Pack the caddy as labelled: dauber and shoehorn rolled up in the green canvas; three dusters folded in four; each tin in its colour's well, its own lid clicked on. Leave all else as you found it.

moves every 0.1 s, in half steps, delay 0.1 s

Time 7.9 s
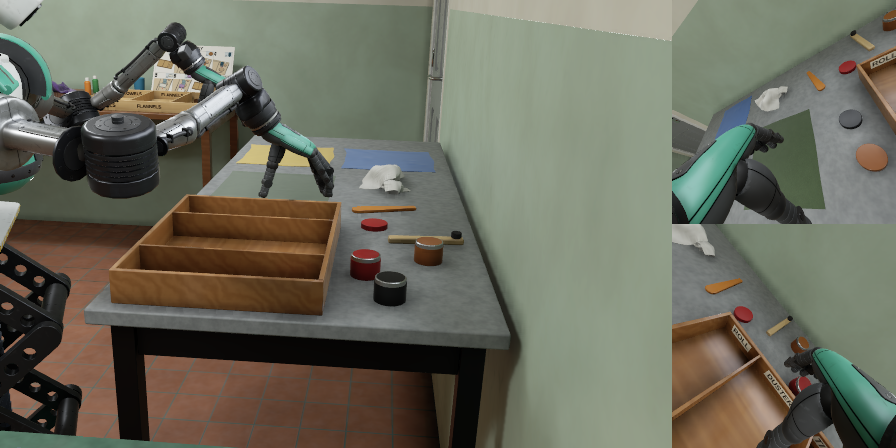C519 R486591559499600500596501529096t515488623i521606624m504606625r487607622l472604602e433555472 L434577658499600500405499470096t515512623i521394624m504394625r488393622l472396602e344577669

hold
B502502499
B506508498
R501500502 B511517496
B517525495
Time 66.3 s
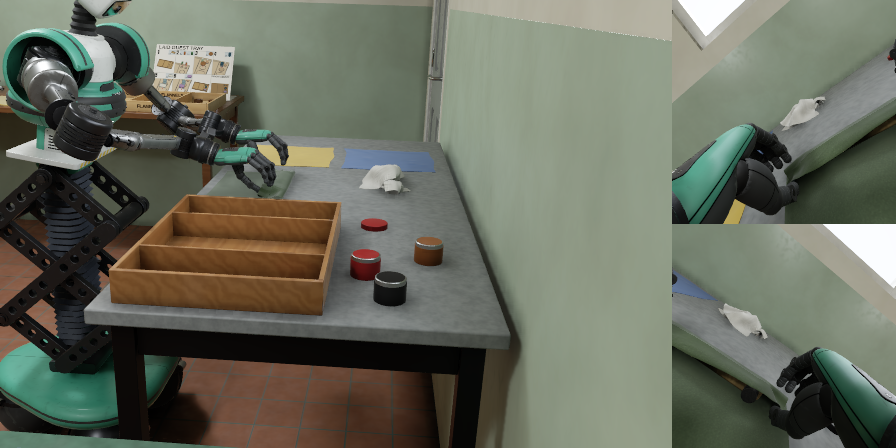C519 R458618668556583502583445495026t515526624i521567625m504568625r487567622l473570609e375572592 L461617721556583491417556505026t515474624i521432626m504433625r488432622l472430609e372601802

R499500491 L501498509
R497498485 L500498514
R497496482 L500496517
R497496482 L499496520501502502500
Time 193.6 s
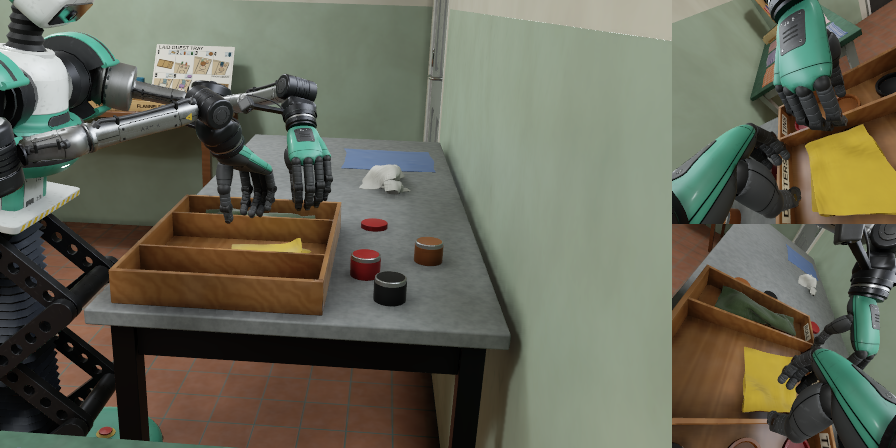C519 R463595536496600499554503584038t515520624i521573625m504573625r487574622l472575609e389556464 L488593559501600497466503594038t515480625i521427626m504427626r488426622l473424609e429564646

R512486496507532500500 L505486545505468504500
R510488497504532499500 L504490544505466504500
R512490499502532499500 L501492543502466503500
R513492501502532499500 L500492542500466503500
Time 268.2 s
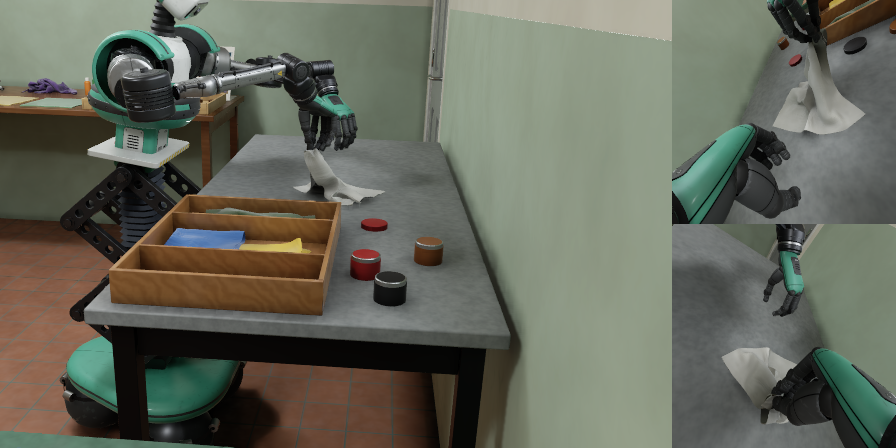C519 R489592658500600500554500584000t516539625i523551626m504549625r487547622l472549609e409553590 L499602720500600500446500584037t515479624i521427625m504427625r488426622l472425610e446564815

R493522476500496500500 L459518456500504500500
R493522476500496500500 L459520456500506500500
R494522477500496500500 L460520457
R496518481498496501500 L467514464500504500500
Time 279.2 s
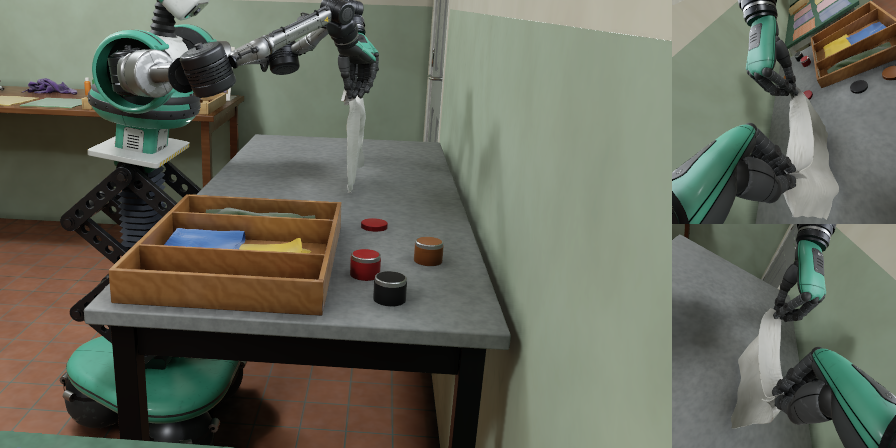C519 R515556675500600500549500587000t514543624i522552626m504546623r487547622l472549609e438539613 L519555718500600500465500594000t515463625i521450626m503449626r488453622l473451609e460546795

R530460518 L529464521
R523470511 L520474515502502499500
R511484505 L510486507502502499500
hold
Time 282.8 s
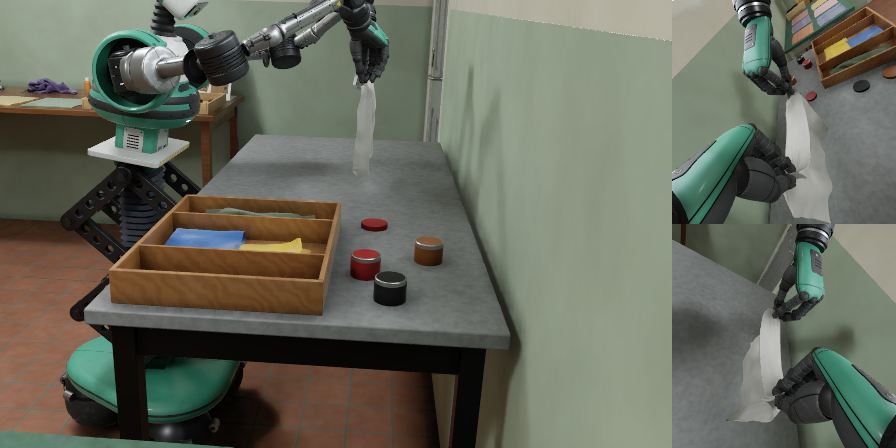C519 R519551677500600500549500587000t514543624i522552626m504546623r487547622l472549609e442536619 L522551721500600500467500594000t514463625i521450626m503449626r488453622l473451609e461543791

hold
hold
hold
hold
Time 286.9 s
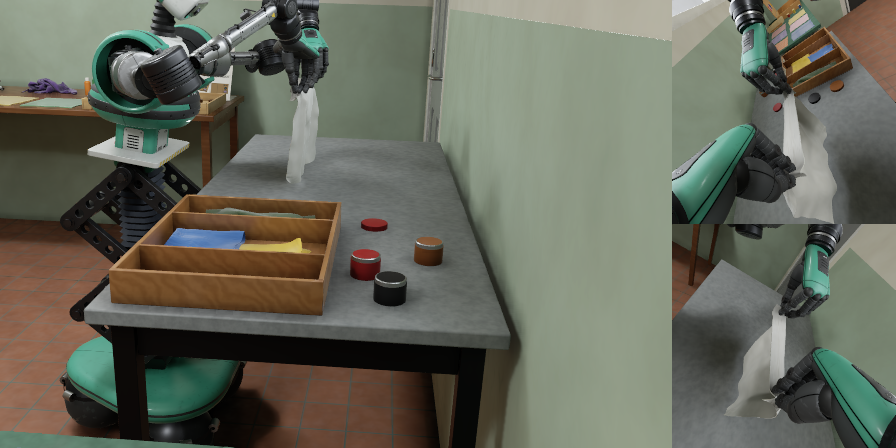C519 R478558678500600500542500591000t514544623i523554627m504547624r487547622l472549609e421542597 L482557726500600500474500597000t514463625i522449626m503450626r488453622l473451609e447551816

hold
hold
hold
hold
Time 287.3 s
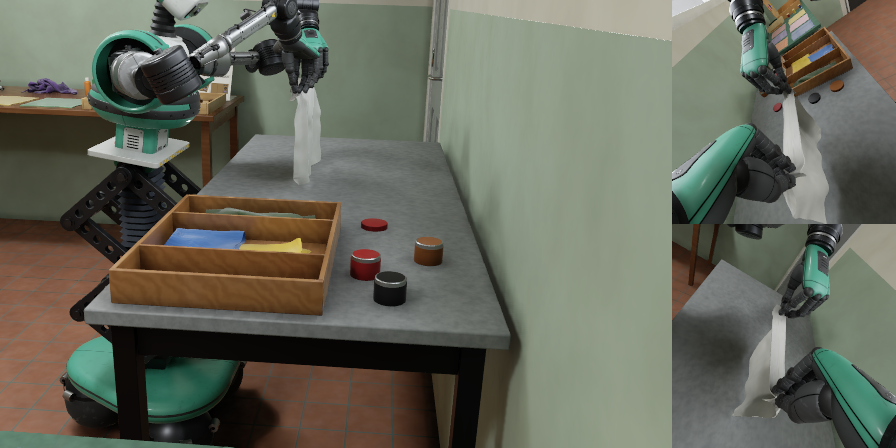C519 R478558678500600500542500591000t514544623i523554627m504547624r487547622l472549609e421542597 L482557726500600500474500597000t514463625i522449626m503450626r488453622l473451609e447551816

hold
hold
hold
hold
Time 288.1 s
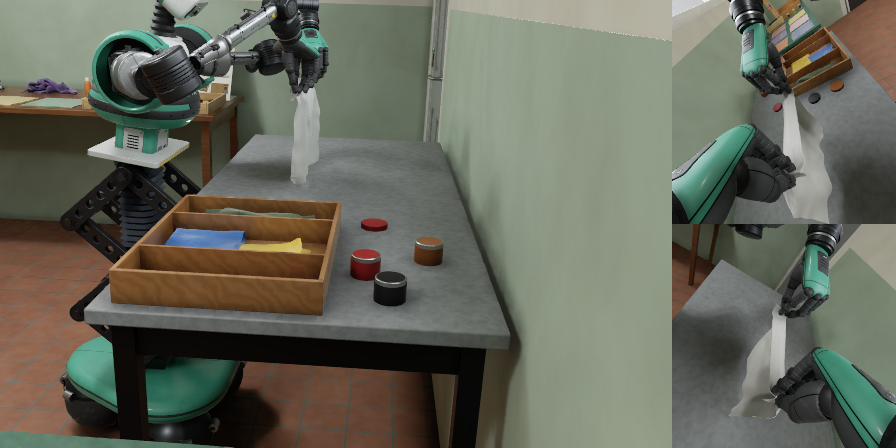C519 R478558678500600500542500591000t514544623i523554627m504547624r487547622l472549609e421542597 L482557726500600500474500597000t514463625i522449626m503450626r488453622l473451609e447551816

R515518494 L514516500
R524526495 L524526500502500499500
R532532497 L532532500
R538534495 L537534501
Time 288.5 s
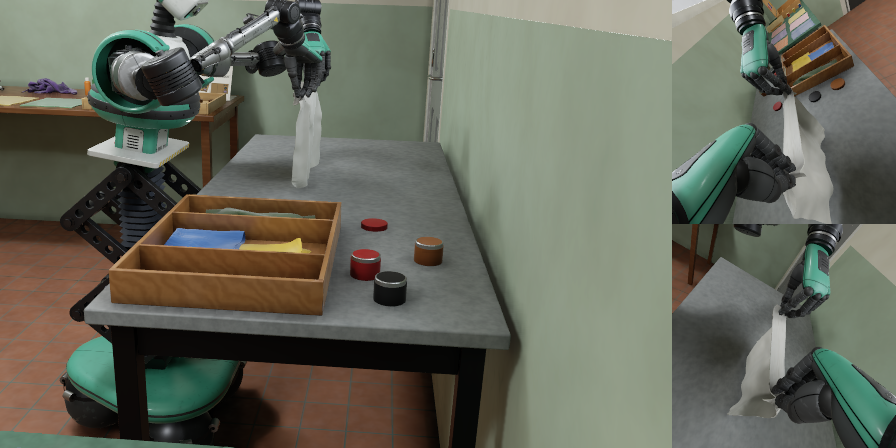C519 R481562678500600500542500591000t514544623i523554627m504547624r487547622l472549609e422544597 L485561726500600500474500597000t514463625i522449626m503450626r488453622l473451609e448553816

R540532494e514504510 L539532499
R541528493 L543530499
R541526493 L543528499
R543528492 L543528499
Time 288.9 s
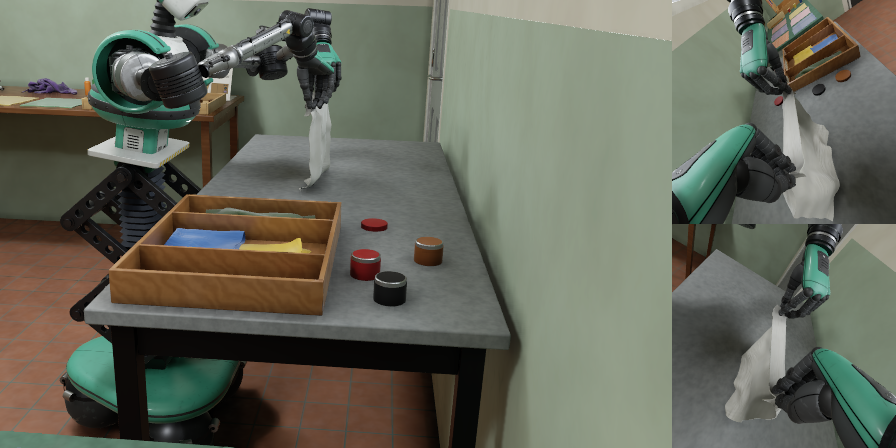C519 R489569678500600500542500591000t514544623i523554627m504547624r487547622l472549609e425546599 L493568725500600500475500597000t514463625i522449626m503450626r488453622l473451609e449556813

R544528493 L543528499
R544528493 L543526499
R543528492 L543526499
R541528493 L543526499
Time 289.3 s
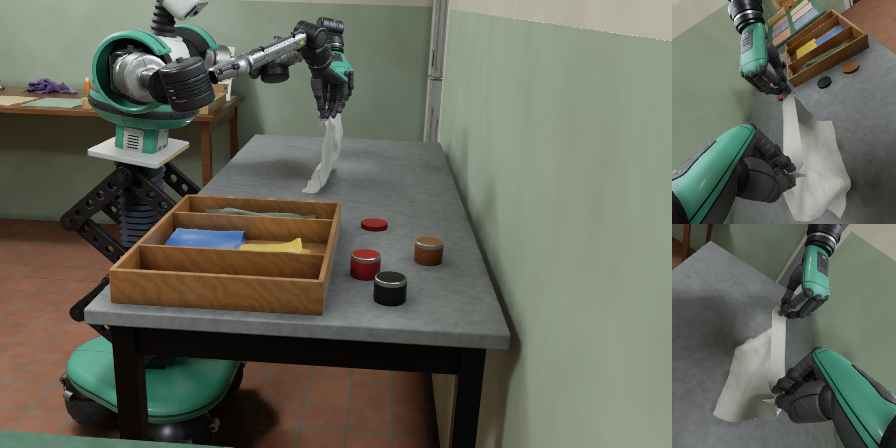C519 R497575677500600500542500591000t514544623i523554627m504547624r487547622l472549609e429548602 L502574724500600500475500597000t514463625i522449626m503450626r488453622l473451609e452558810

R544526493 L542528500e510502486
R544526493 L543528502
R544526493 L544526500
R543528492e518502519 L543526499
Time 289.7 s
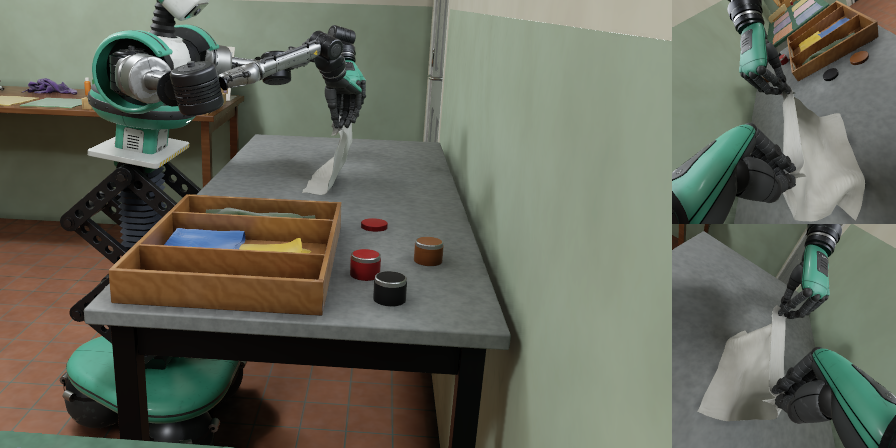C519 R506580676499600500542500591000t514544623i523554627m504547624r487547622l472549609e433551606 L510580724500600500475500597000t514463625i522449626m503450626r488453622l473451609e454559806

R541528493 L543528499
R541528493 L542530500
R541532493 L540532501
R540532494 L540532501
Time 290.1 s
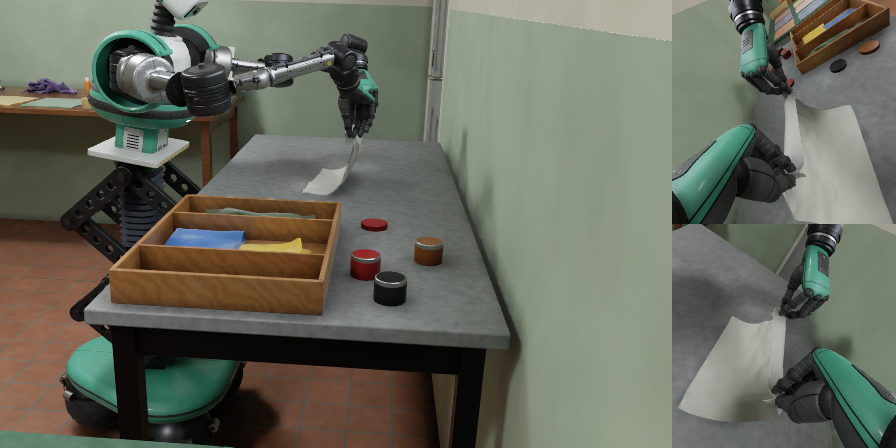C519 R514586675499600500542500591000t514544623i523554627m504547624r487547622l472549609e437552611 L519585723500600500475500597000t514463625i522449626m503450626r488453622l473451609e456560801

R539530492 L539532499
R531524492 L533526501
R523518494 L524518503
R514510495 L512510504
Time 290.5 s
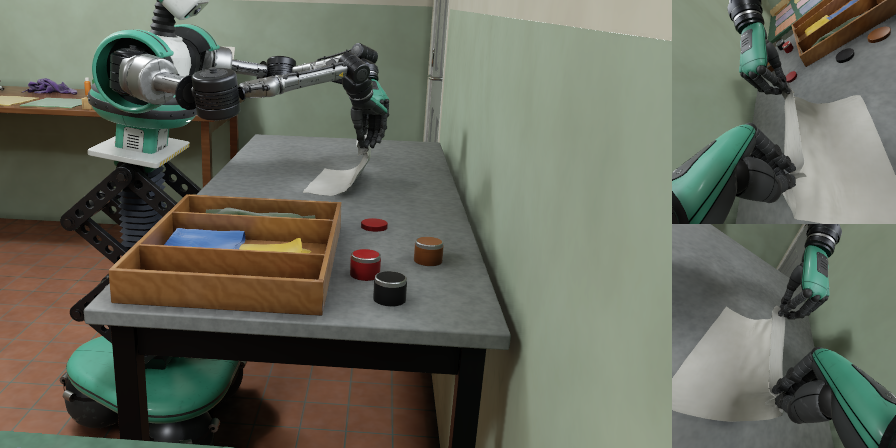C519 R521592675499600501542500591000t514544623i523554627m504547624r487547622l472549609e440554615 L526591722500600500475500597000t514463625i522449626m503450626r488453622l473451609e458562796

R505504497 L505504504
hold
L502500503500498500500
hold
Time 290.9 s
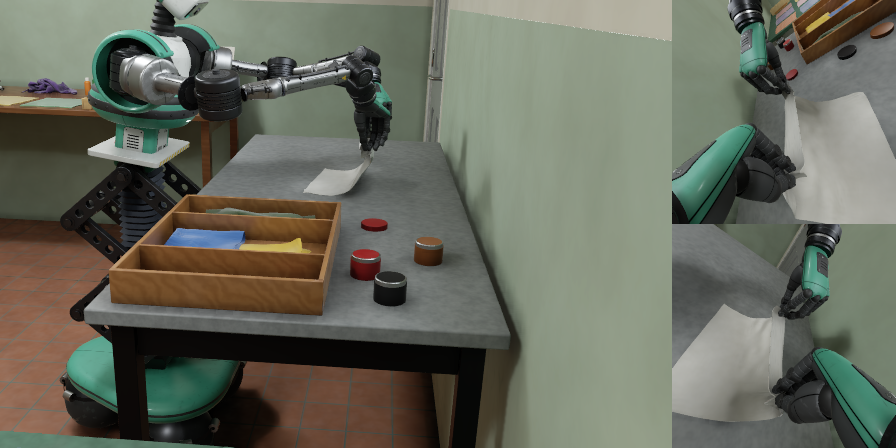C519 R522593675500600500542500591000t514544623i523554627m504547624r487547622l472549609e441554615 L526592722500600500475500597000t514463625i522449626m503450626r488453622l473451609e458562796

hold
R500508500497502500500 L501506509502502499500
R497516507497504500500 L500514514502504499500
R490524514498506501500 L498522518500506500500
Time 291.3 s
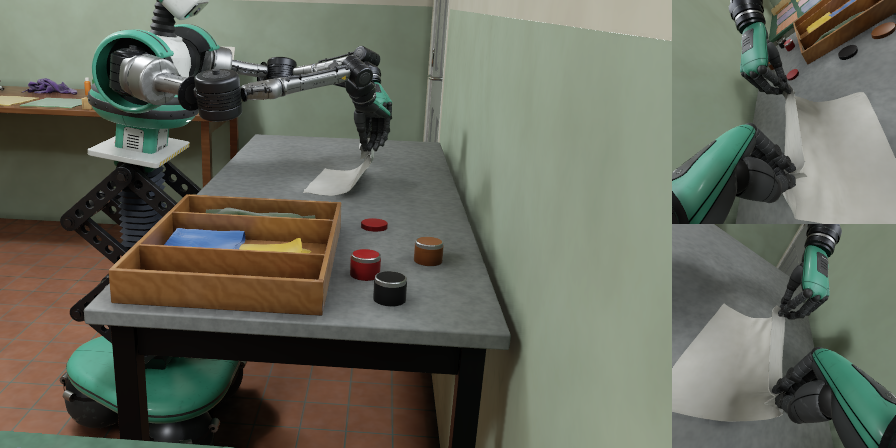C519 R522594675500600500543500590000t514544623i523554627m504547624r487547622l472549609e441555615 L526593723500600500475500597000t514463625i522449626m503450626r488453622l473451609e458563796

R484528516500508500500 L495528521500506500500
R477532516499508498500 L491532521502506499500
R473532514499506498500 L484532519502506499500
R471528511500506500500e485504482 L480528517
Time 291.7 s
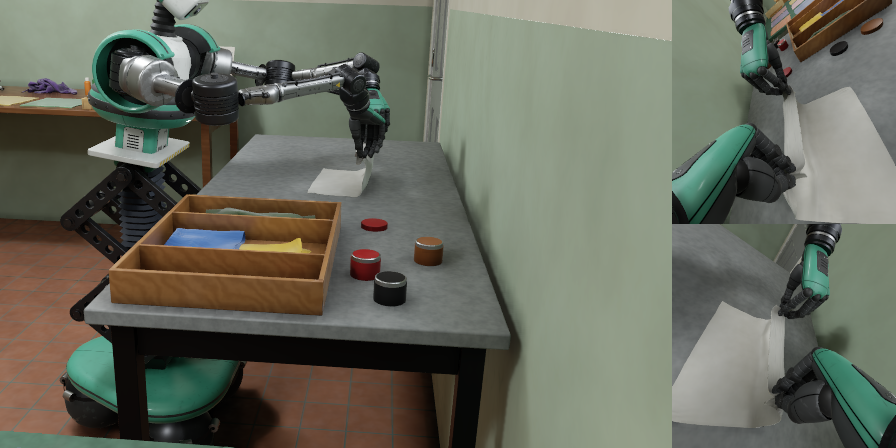C519 R518600679500600500547500588000t514544623i523554627m504547624r487547622l472549609e438557612 L525599726500600500479500598000t514463625i522449626m503449626r488453622l473451609e456566800

R467526509e485500482 L476524515500504500500
R466524507498504501500 L473522514500504500500
R463524507 L469522512
R465524505500504500500 L466524511503504500500
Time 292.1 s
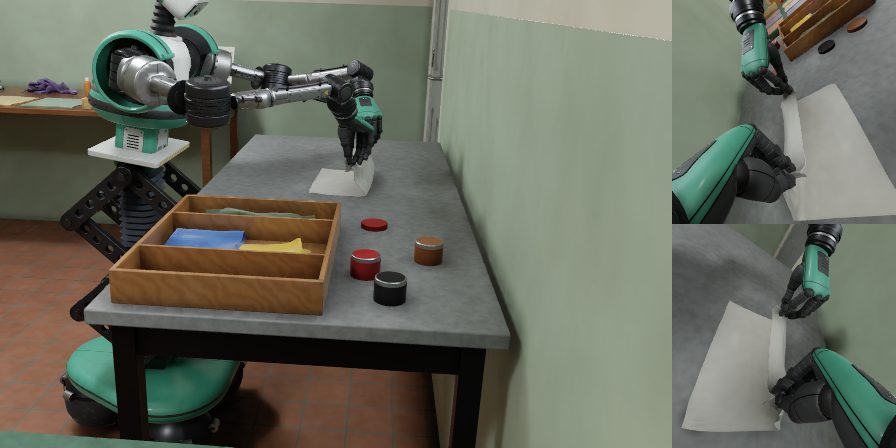C519 R511605682500600499550500587000t514544623i523554627m504547624r487547622l472549609e435558608 L519604728501600500482501598000t514463625i522449626m503449626r488453622l473451609e452569805

R465524505500504500500 L468524513e482504527
R465524505 L469524512500502500500
R463526504 L468524510500502500500
R465524503 L466524511
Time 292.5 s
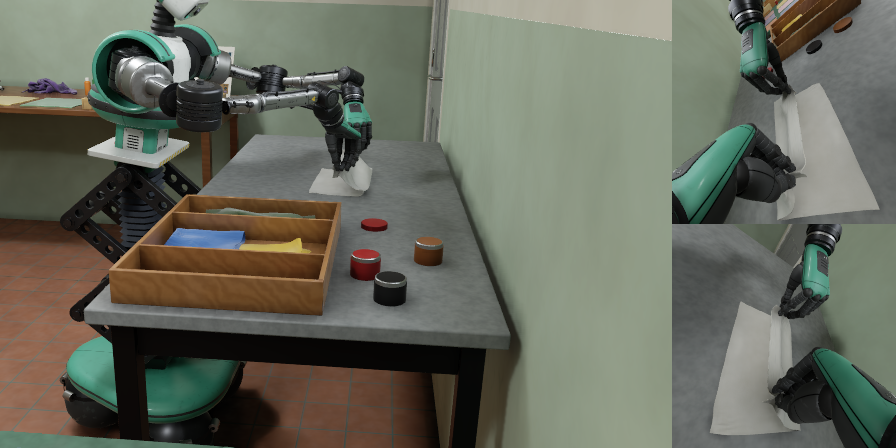C519 R503610684500600500551500586000t514544623i523554627m504547624r487547622l472549609e431560605 L512609730501600500484500599000t514463625i522449626m503449626r488453622l473451609e448570810

R465524503 L466524511
R466526504 L465526510
R468526503 L467526509
R474522501 L474520508
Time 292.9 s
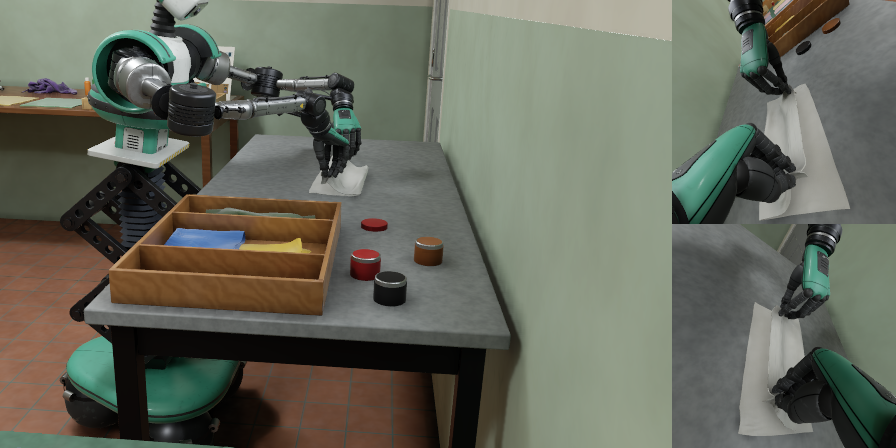C519 R496615685500600500551500586000t514544623i523554627m504547624r487547622l472549609e427561602 L504614732501600500484500599000t514463625i522449626m503449626r488453622l473451609e443572815

R480516499 L482514505
R490510497 L492508506
L498504504
hold
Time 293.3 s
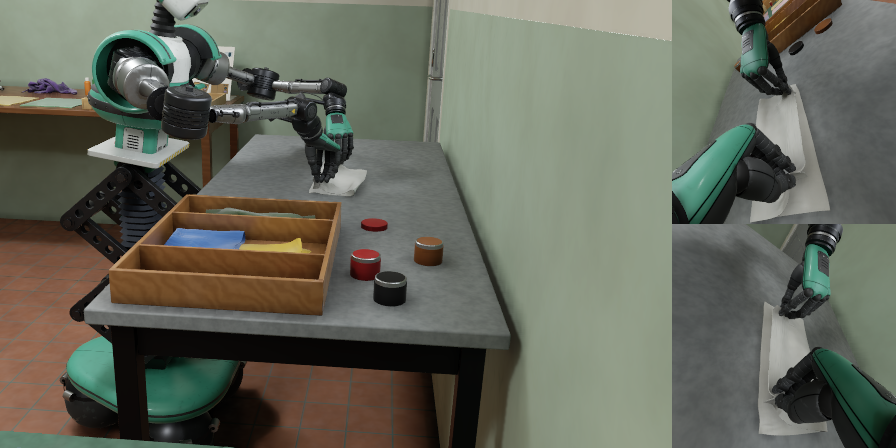C519 R492618686500600500551500586000t514544623i523554627m504547624r487547622l472549609e426562601 L501617732501600500484500599000t514463625i522449626m503449626r488453622l473451609e441573817

hold
R496506498498498501500 L493508505501498502500
R493512500498496501500 L485514506501494502500
R491516501498496501500e500498500 L480518507502492499500
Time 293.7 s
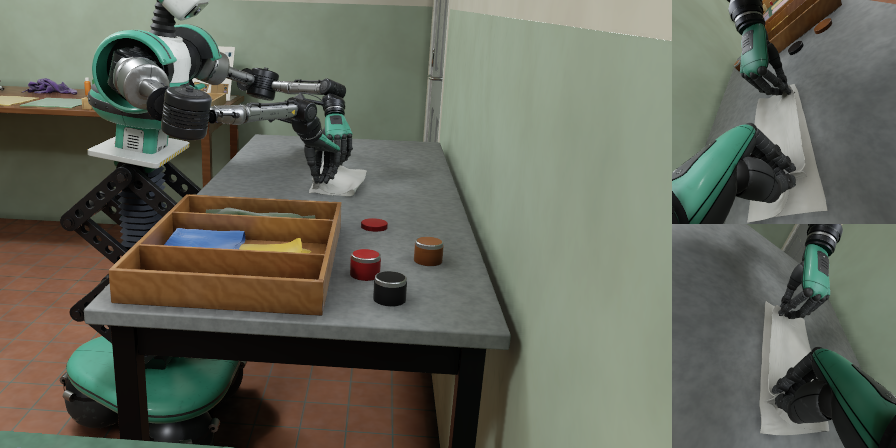C519 R491619686500600500550500587000t514544623i523554627m504547624r487547622l472549609e426563601 L499618732500600500482500598000t514463625i522449626m503449626r488453622l473451609e440573818

R491514501500494500500 L483516507502494499500
R494510499 L489510505
L497506502501498502500
R502502496497500500500
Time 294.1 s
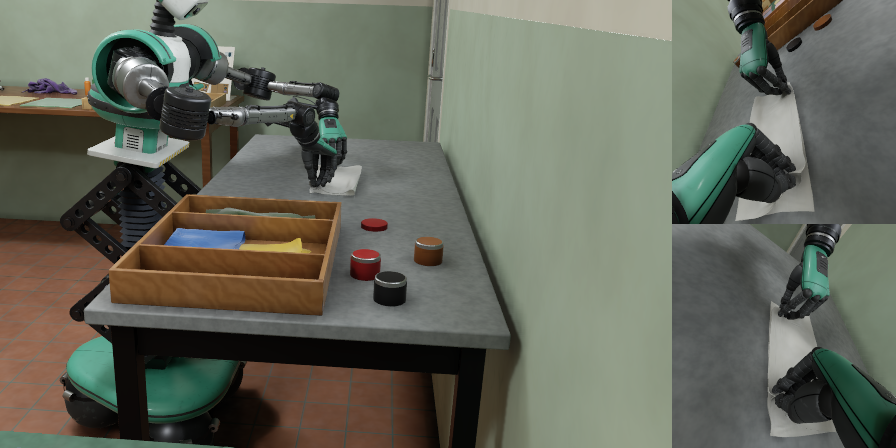C519 R490621686500600500547500588000t514545623i523554627m504547624r487547622l472549609e426562601 L496620733500600500479500598000t514463625i522449626m503449626r488453622l473451609e438573820

L502502503
hold
Rt505528485i496476489 Lt505465483i497521490m502510495
Rt503516493i497487495m500502500r499507501l499506501 Lt503476490i498511495m501502498r499493501l498494502
Rt502493499i499506499m500513501r499518501l498515501 Lt501501498i500491500m500486501r499480502l496483502
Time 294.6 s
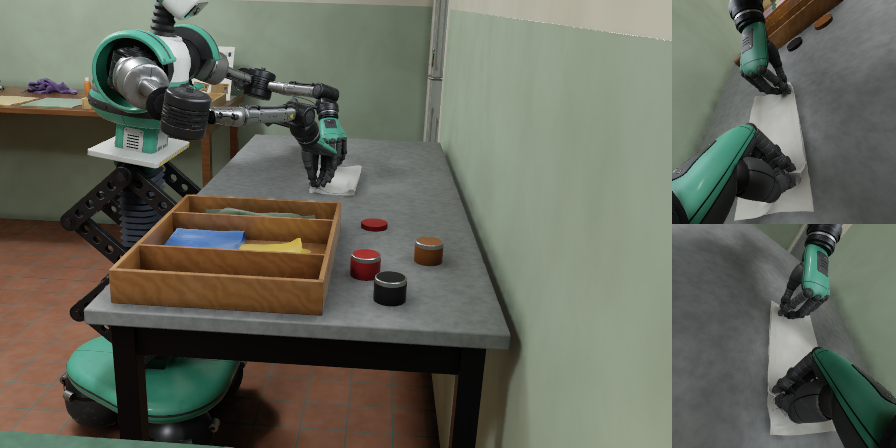C519 R490621686500600499547500588000t514545623i523554627m504547624r487547622l472549610e426562601 L496620733500600500479500598000t515463625i522449626m505449626r488453622l473450609e438573820

Rt502478502i499519499m500523502r499525500l500525500 Lt500518500i500480500m499482500r500475500l499475500
Rt502474502i499519499m500522502r500518500l501519499 Lt500523500i500478499m500478500r500482500
Rt500476501i499519498m500518500r502508499 Lm500487499r501493498l502489499
Rt500489500i499508499m500511500r501506499l501506499 Lt500507499m500493499r500494499l501494499
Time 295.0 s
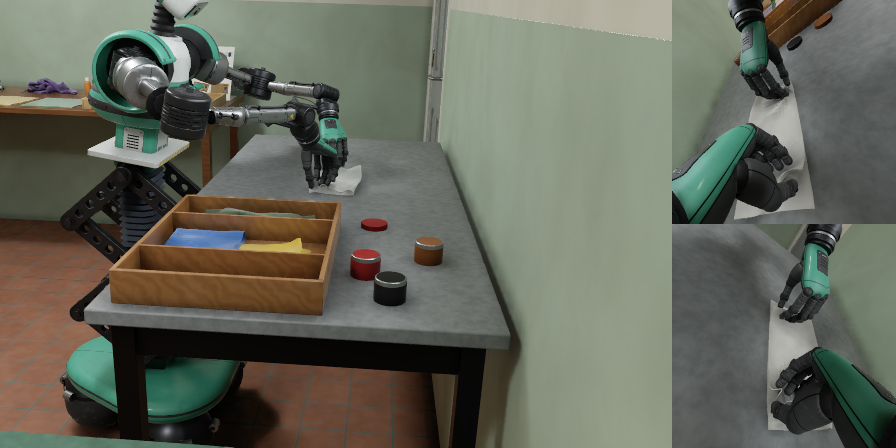C519 R490621686500600499548501588032t515524625i521572626m504570625r486571623l471573610e426562601 L497620733500600500479500598035t515479625i521428626m504428626r487429623l471426610e438573820

Rt500497500i500502500m500505500 Lt500501500i500498500l501497500
Ri500498500m500501500 Lm500499500
Ri500498500m500499500
Li500501500
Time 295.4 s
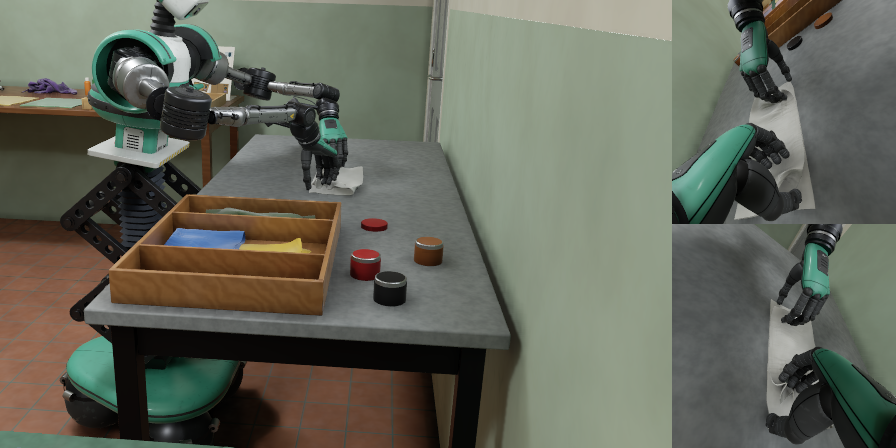C519 R490621686500600499547501588043t515518625i521576625m504576625r487576622l472577609e426562601 L497620733500600500479499598043t515482624i521424625m504425625r487424622l473422609e438573820

R499498498 L501498502
R499500496 L501500504
R499500496 L502500506
R499500496 L499500506
R499498496 L499498506
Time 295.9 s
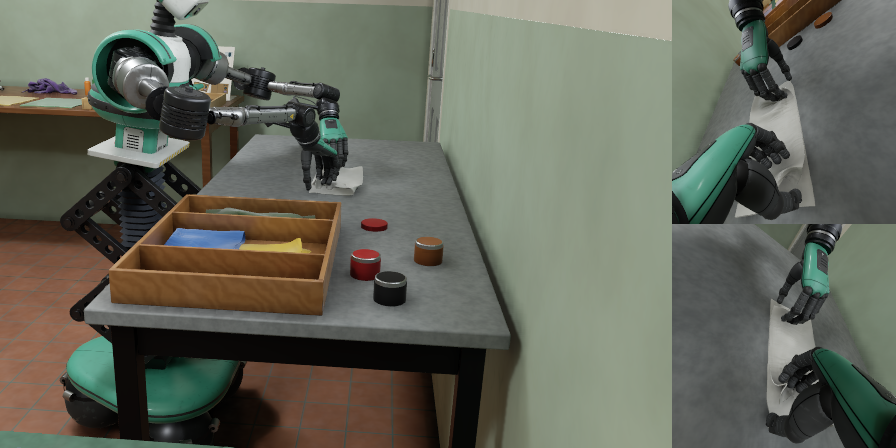C519 R490621685500600499547501588043t515518625i521576625m504576625r487576622l472577609e425562601 L497620734500600500479499598042t515482624i521425625m504424625r487424622l473422609e438573820

R498498494 L501498504
R498500494 L502500506
R501500494 L502500506
R501500494 L499500506
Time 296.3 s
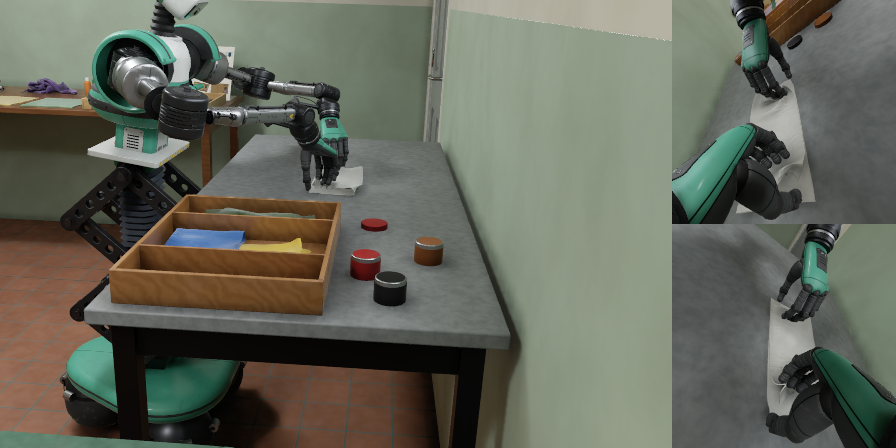C519 R490621684500600499547501588043t515518625i521576625m504576625r487576622l472577609e425562600 L497620736500600500479499598042t515482624i521425625m504424625r487424622l473422609e437573821

R499498496 L499498506
R497500495 L499498506
R499500496502500499500 L501500504
R500500497
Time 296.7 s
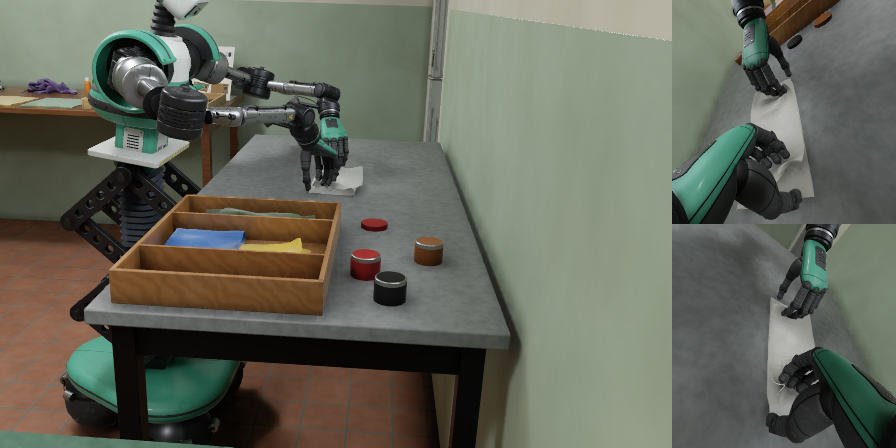C519 R490621683500600500548500588043t515518625i521576625m504576625r487576622l472577609e424562600 L497620737500600500479500598042t515482624i521425625m504424625r487424622l473422609e437572821

L501500502
hold
hold
R498488501 L500488500
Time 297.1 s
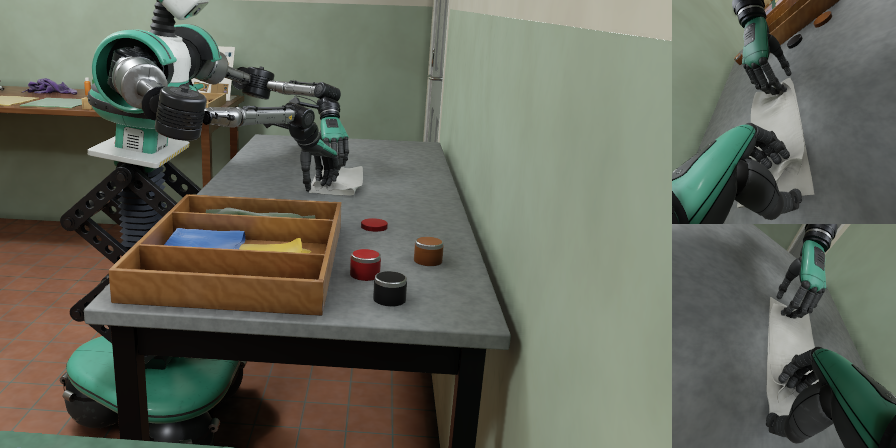C519 R490621683500600500548500588043t515518625i521576625m504576625r487576622l472577609e424562600 L497620737500600500479500598042t515482624i521425625m504424625r487424622l473422609e437572821

R498476501 L499476498499502498500
R500464500500498500500 L499462496
R501458502 L503456493
R506462508500496500500 L514458488
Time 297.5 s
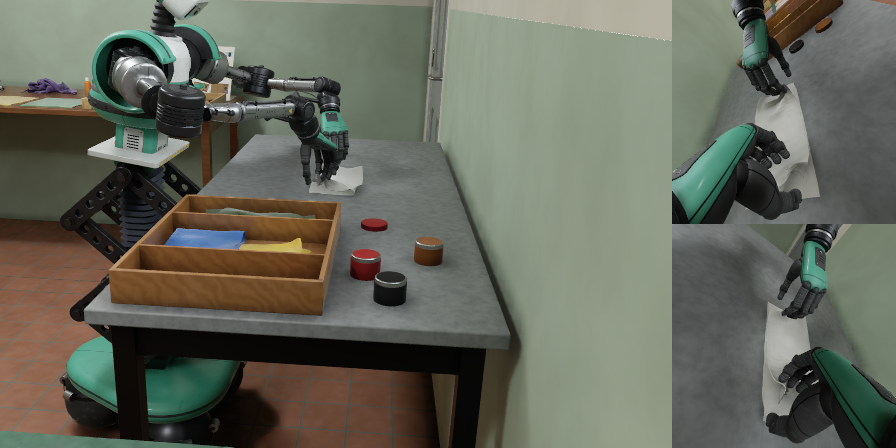C519 R490613683500600500547500588043t515518625i521576625m504576625r487576622l472577609e424560599 L498612736500600500480500598042t515482624i521425625m504424625r487424622l473422609e438571821

R506474515501492502500 L526466484500498500500e526488482
R508482519500492503500 L536474482
R509486520498492501500 L542480480
R509488520499494498500 L544484479
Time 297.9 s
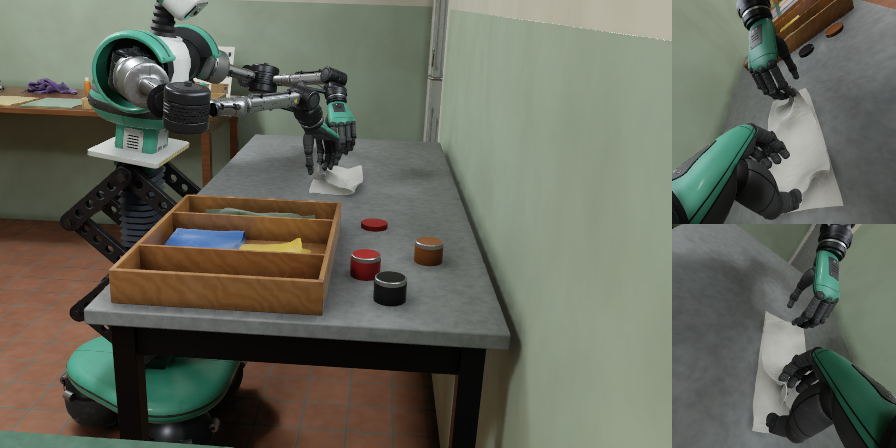C519 R492610687499600500542501591043t515518625i521576625m504576625r487576622l472577609e428560602 L505607732500600500479500598042t515482624i521425625m504424625r487424622l473422609e444569816

R508490519500496500500 L543486482499498498500
R506492515500496500500 L536490485
R505496511 L526494489
R502498506 L513498494
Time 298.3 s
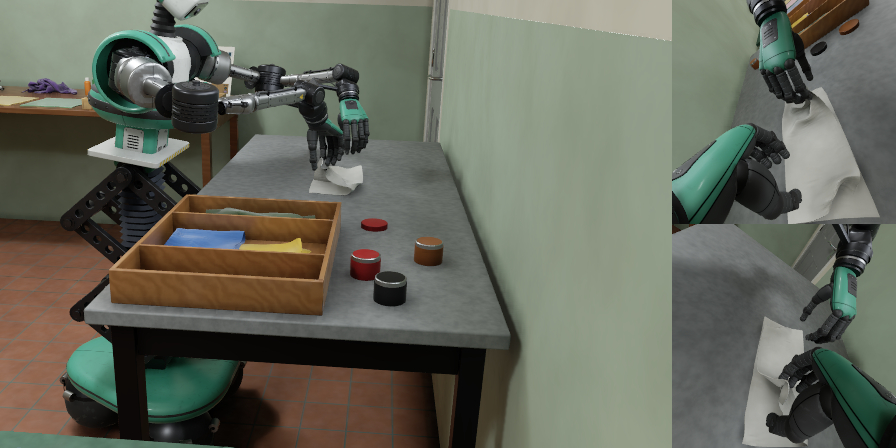C519 R493608690500600499539501592043t515518625i521576625m504576625r487576622l472577609e431560605 L512605729501600500478500598042t515482624i521425625m504424625r487424622l473422609e449569810

hold
hold
hold
hold
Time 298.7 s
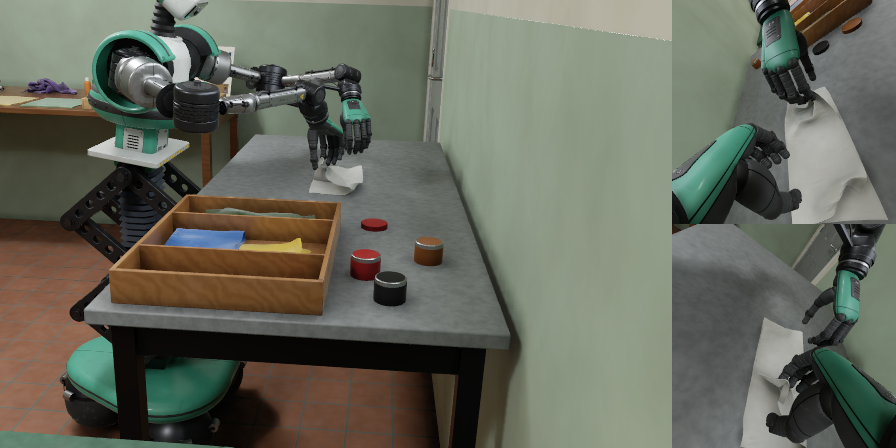C519 R493608690500600499539501592043t515518625i521576625m504576625r487576622l472577609e431560605 L513605729501600500478500598042t515482624i521425625m504424625r487424622l473422609e449569809

R498504497
R494508492e493496493
R491514487e487498489
R489516481502500499500e484502487
R489520478
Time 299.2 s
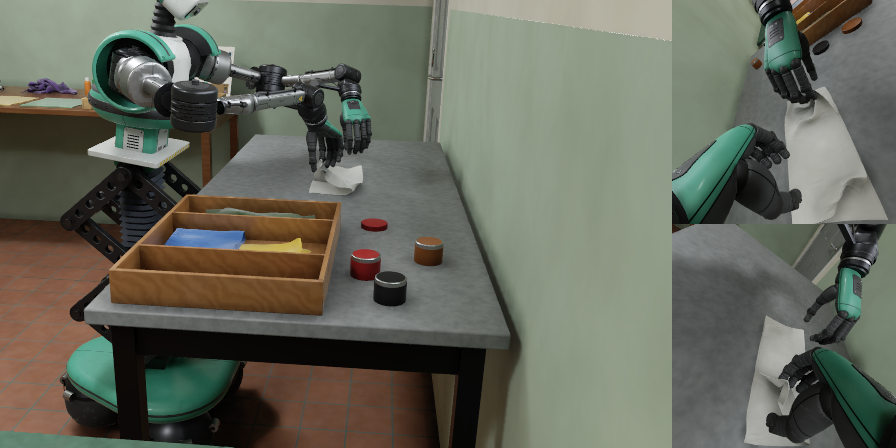C519 R492610688500600500539500592043t515518625i521576625m504576625r487576622l472577609e428560603 L513605729501600500478501598042t515482624i521425625m504424625r487424622l473422609e449569809

R489518478
R489518478
R491518480
R491518480
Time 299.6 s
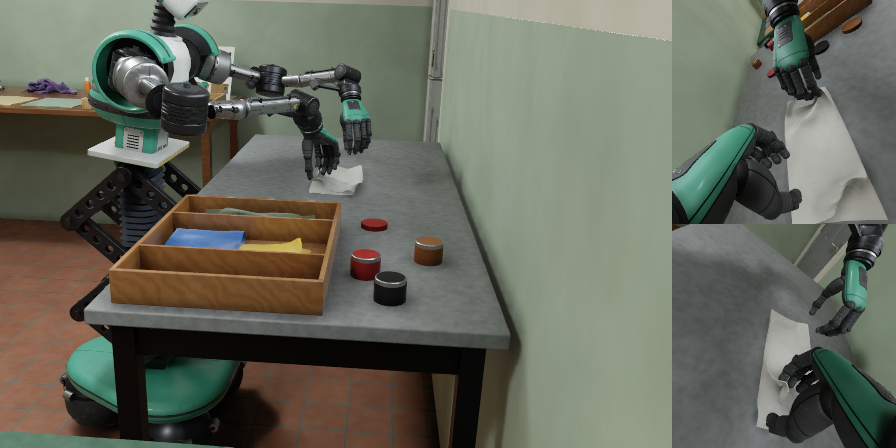C519 R490614683500600500539500592043t515518625i521576625m504576625r487576622l472577609e424561600 L513606729501600500478501598042t515482624i521425625m504424625r487424622l473422609e449569809

R491520480
R491520477
R492518479
R493514476
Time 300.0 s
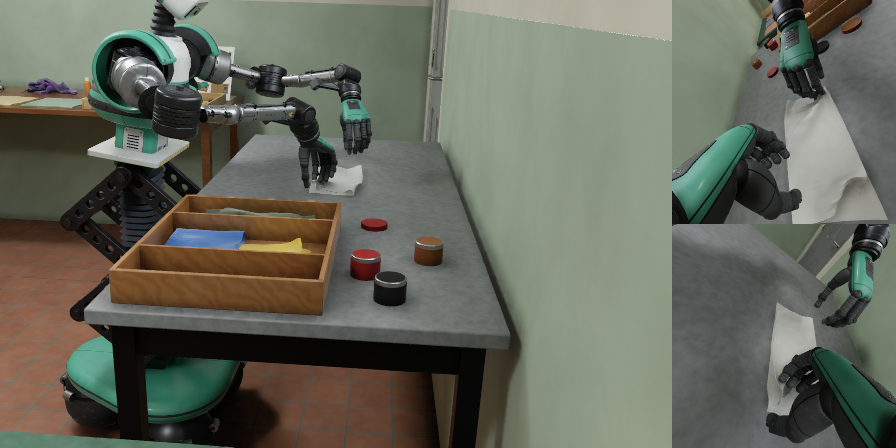C519 R488619679500600500539500592043t515518625i521576625m504576625r487576622l472577609e421562598 L513605729501600500478501598042t515482624i521425625m504424625r487424622l473422609e449569809

R492512474
R493506473
R493504473
R494502470
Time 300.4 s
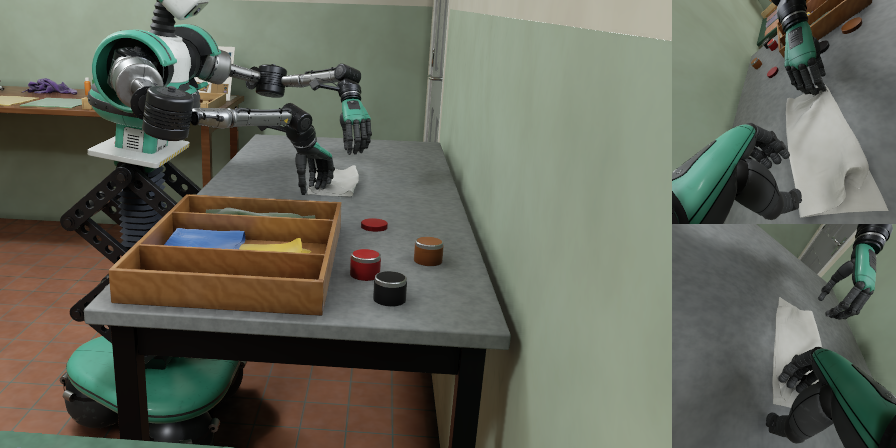C519 R486621673500600500539500592043t515518625i521576625m504576625r487576622l472577609e417562595 L513605729501600500478501598042t515482624i521425625m504424625r487424622l473422609e449569809

R494500470
R495492472
R497486475
R499484481
